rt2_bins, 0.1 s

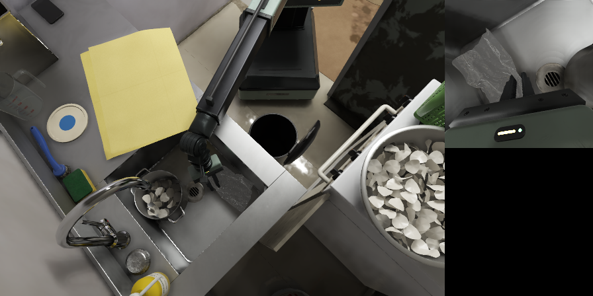R 946 -317 628, 34 17 -92, 47 -88 1, 15. Camera 1112 -203 1643, -30 -8 -95, -3 100 -8

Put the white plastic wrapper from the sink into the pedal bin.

0 128 128 128 128 128 128 255
